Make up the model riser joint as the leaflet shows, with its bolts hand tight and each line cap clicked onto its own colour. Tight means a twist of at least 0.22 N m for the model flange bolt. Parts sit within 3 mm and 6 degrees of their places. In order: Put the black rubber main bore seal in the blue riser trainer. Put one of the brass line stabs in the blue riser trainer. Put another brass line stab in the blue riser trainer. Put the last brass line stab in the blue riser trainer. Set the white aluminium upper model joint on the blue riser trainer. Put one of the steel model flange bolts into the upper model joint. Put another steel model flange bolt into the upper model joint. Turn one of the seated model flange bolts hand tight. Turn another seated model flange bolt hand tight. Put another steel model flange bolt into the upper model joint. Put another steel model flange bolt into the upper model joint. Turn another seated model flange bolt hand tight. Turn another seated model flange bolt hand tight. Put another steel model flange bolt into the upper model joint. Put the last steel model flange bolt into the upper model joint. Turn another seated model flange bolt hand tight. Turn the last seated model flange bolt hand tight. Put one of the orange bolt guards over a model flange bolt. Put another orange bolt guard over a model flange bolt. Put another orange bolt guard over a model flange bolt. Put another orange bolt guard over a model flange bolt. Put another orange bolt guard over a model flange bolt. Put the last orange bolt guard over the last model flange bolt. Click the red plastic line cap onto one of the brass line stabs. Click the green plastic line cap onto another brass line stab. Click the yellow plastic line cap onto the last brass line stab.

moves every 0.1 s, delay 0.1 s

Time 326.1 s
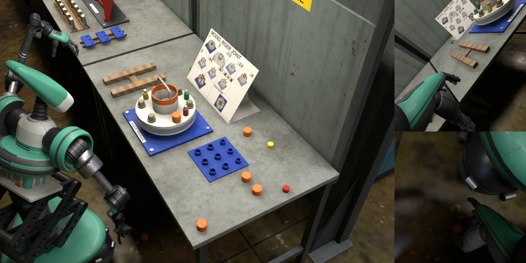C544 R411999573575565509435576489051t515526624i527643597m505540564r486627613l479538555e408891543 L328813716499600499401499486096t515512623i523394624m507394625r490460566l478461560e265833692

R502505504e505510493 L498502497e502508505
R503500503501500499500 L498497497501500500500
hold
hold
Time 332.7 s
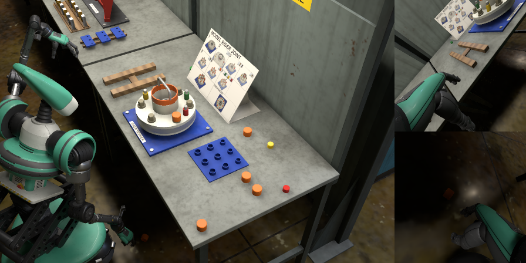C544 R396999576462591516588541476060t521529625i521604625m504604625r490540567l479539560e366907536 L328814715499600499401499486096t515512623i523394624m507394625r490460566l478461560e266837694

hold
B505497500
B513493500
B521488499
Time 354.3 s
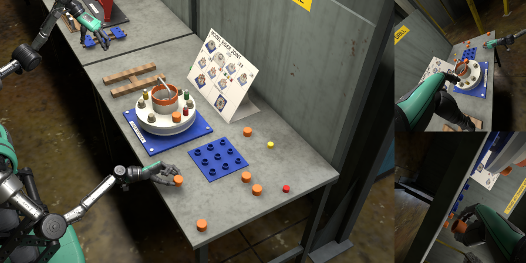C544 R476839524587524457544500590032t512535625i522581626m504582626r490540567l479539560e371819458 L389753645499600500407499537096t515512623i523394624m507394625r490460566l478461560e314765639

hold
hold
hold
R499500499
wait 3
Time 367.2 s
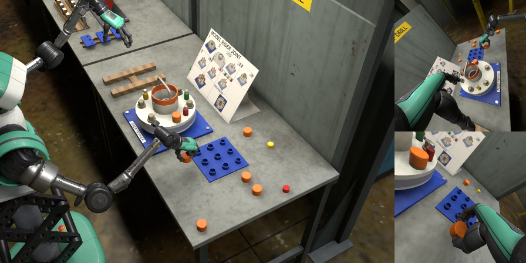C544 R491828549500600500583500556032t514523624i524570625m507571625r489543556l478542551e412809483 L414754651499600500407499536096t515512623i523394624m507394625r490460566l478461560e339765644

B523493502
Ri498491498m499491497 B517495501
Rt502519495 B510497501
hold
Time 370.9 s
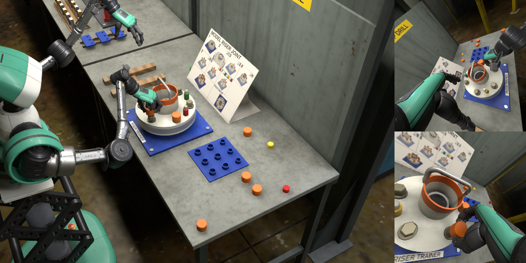C544 R449808600500600500600500506032t514523624i524570625m507571625r489543556l478542551e425791519 L425754654499600500407499536096t515512623i523394624m507394625r490460566l478461560e350765646

R501504500e503497496
R500505500e503497496
R500505500e503497496
R500505500t502518496i498491498e503497496
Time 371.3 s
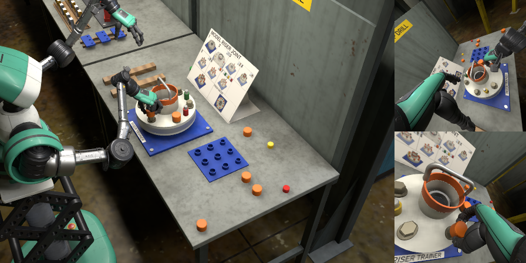C544 R449811600500600500600500506032t514523624i524570625m507571625r489543556l478542551e427790518 L425753654499600500407499536096t515512623i523394624m507394625r490460566l478461560e350765646

R500506500e503497496
R499505499e503497496
R500505499e503497496
R500505500e503497497
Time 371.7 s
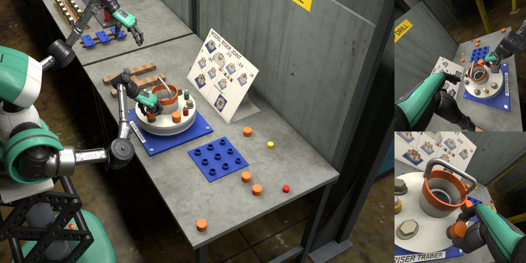C544 R449813600500600500600500506032t514523624i523570625m507571625r489543556l478542551e428789517 L425753654499600500407499536096t515512623i523394624m507394625r490460566l478461560e350765646

R500505500e502496497
R500505500e502496497
R499505500e502496498
R499505500e502498497
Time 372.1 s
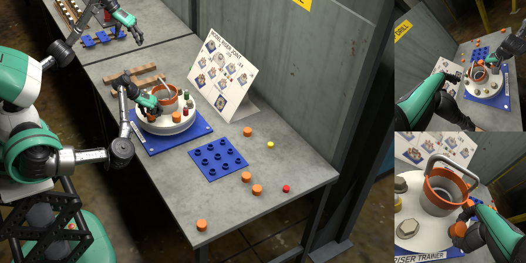C544 R449816600500600500600500506032t514523624i523570625m507571625r489543556l478542551e429787516 L425753654499600500407499536096t515512623i523394624m507394625r490460566l478461560e350765646

R500504500
R500504500
hold
hold
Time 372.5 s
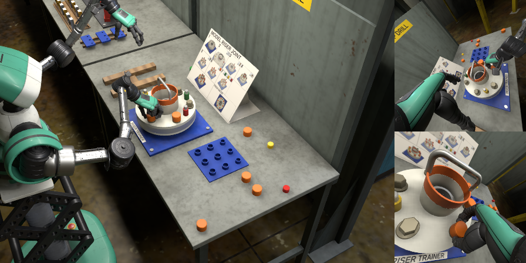C544 R449817600500600500600500506032t514523624i523570625m507571625r489543556l478542551e429786515 L425753654499600500407499536096t515512623i523394624m507394625r490460566l478461560e350765646

hold
Rt502513497i499493498m500494498
R499500500t501504499i500498499m500498499
R499500500500499499500t500499500i500501500m500501500
R500498500t500499500i500501500m500501500e503494498
R500494500500500500500t500498500i500502500m500502500e504489499
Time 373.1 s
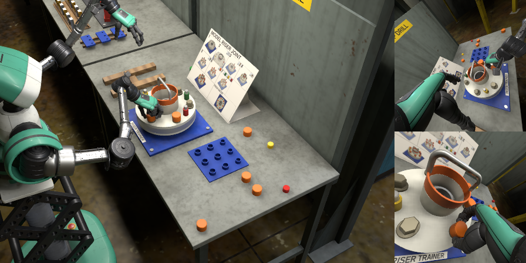C544 R449817600500600500600500507035t514522624i524571625m507573625r489543556l478542551e429787515 L425754654499600500407499536096t515512623i523394624m507394625r490460566l478461560e350765646

R501489497t500498500i500502500m500502500e505488497
R507487484500499500500t500494500i500506500m500506500r500499501l500499501e508493485
R514489469500498500500t500493500i500507500m500506500l500500503e512497469
R521495455500497500500r500498506l500499504
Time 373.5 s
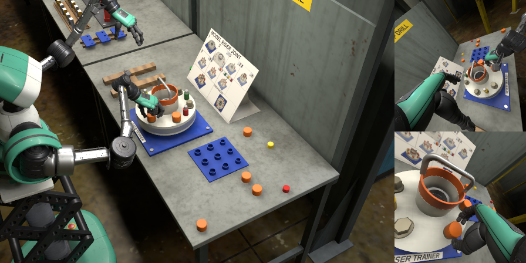C544 R451813596500600500600500508044t514518624i524576625m507577625r490543556l478541551e432783512 L424754654499600500407499536096t515512623i523394624m507394625r490460566l478461560e350765646

R525503447500497500500t501497500r500499504l501497504
R526508444500497500500r500499507l501498505
R526509444500497501500r500499505e501502439
R525509444499496501500r500499504e497498440
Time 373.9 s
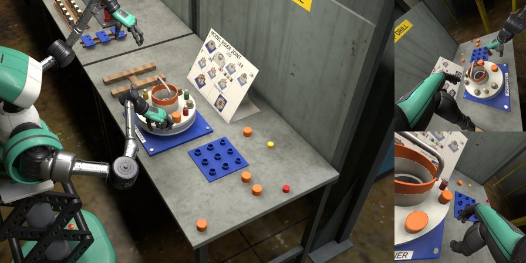C544 R461814573501600500599499512051t515514624i524580625m507580625r490541563l478539557e436784490 L425753654499600500407499536096t515512623i523394624m507394625r490460566l478461560e350765646

R525509444500496500500l501500502e491498442
R526510444500497500500r500500501e486500444
R526510444500497500500e483496447
R526511444499497500500e481491450
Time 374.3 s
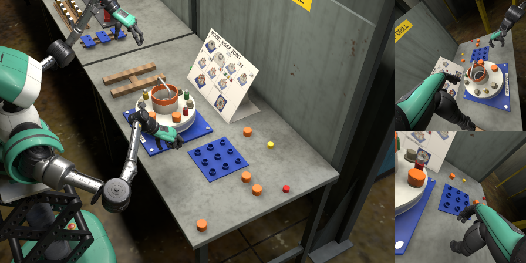C544 R472818550500600500599500517052t515513624i524580625m507580625r490540566l479539560e433784465 L425753654499600500407499536096t515512623i523394624m507394625r490460566l478461560e350765646

R526510444499496500500
R525510444500496500500
R525510444500497500500
R525510444500497500500
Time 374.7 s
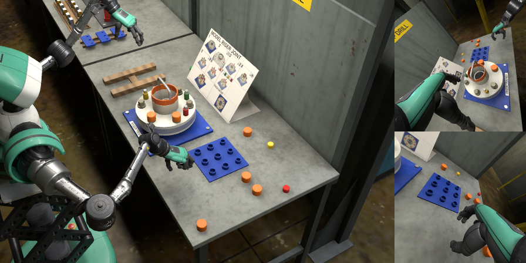C544 R483823526500600500597500523052t515513624i524580625m507580625r490540566l479539560e424779445 L425753654499600500407499536096t515512623i523394624m507394625r490460566l478461560e350765646

R526510444500497500500
R526510444500497500500
R525511444500497500500
R524513444500496500500
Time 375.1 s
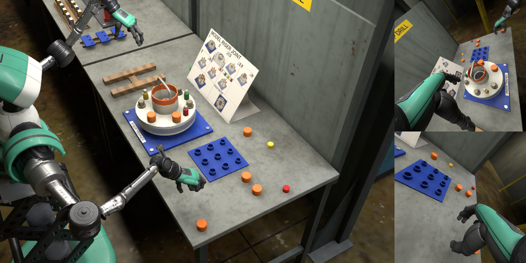C544 R494827502500600500596500527052t515513624i524580625m507580625r490540566l479539560e415773433 L425753654499600500407499536096t515512623i523394624m507394625r490460566l478461560e349765646

R524513446500496500500
R521513454
R516512464500498500500
R510510477
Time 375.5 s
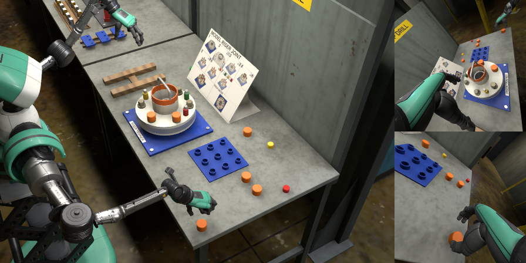C544 R503832482500600501595500532052t515513624i524580625m507580625r490540566l479539560e411769429 L425753654499600500407499536096t515512623i523394624m507394625r490460566l478461560e350765646

R505507487
R502504495
hold
hold
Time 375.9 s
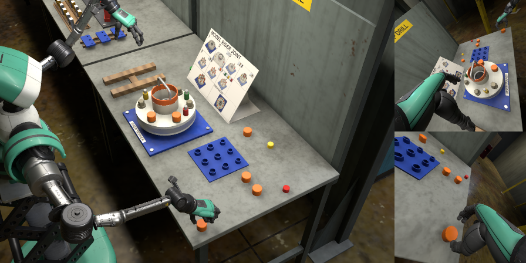C544 R506835476500600501595500533052t515513624i524580625m507580625r490540566l479539560e410770429 L425753654499600500407499536096t515512623i523394624m507394625r490460566l478461560e350765646

hold
hold
R498507501
R496515502499500500500
R496519502
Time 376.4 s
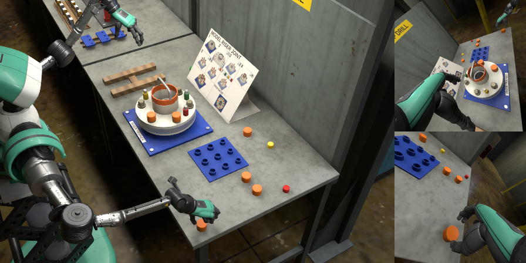C544 R505837477500600500595500533052t515513624i524580625m507580625r490540566l479539560e410770429 L425753654499600500407499536096t515512623i523394624m507394625r490460566l478461560e350765646

R498518501
R499514500
R499509500
R499504500
